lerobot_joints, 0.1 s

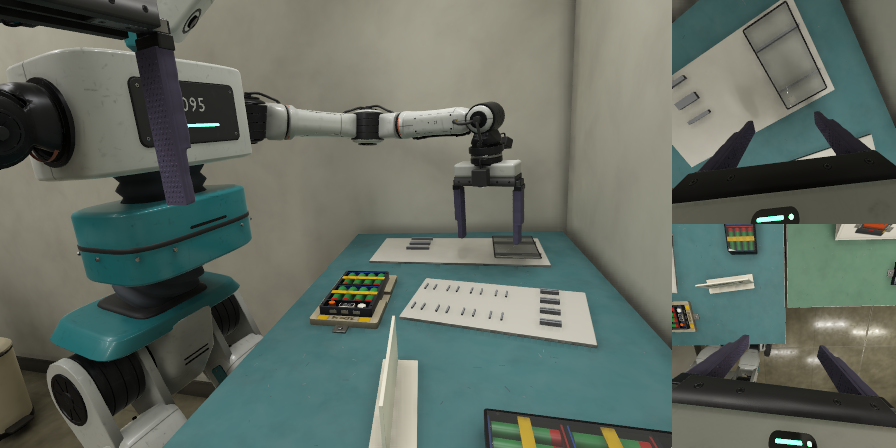R joints -14 131 28 113 -50 83 -145, 372 -309 297, 0 0 -100, 0 -100 0, 128. L joints 76 54 -77 72 -102 90 -87, 538 428 73, 1 6 -100, 97 -24 -1, 111. Torso joints 318. Base. Camera 633 -452 329, -47 85 -23, 88 46 -10
{"right_j1.pos": -14.2, "right_j2.pos": 130.8, "right_j3.pos": 27.9, "right_j4.pos": 112.7, "right_j5.pos": -50.4, "right_j6.pos": 82.7, "right_j7.pos": -144.6, "right_grip.pos": 100, "left_j1.pos": 75.9, "left_j2.pos": 54.0, "left_j3.pos": -76.8, "left_j4.pos": 71.9, "left_j5.pos": -102.1, "left_j6.pos": 89.6, "left_j7.pos": -86.9, "left_grip.pos": 87, "t1.pos": 318.1, "forward.pos": 0.0, "left.pos": 0.0, "turn_left.pos": 0.0}

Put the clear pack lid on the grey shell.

{"right_j1.pos": -14.2, "right_j2.pos": 130.7, "right_j3.pos": 27.9, "right_j4.pos": 112.7, "right_j5.pos": -50.4, "right_j6.pos": 82.7, "right_j7.pos": -144.6, "right_grip.pos": 100, "left_j1.pos": 77.1, "left_j2.pos": 47.7, "left_j3.pos": -76.9, "left_j4.pos": 53.9, "left_j5.pos": -104.2, "left_j6.pos": 87.6, "left_j7.pos": -87.9, "left_grip.pos": 87, "t1.pos": 318.2, "forward.pos": 0.0, "left.pos": 0.1, "turn_left.pos": 0.0}
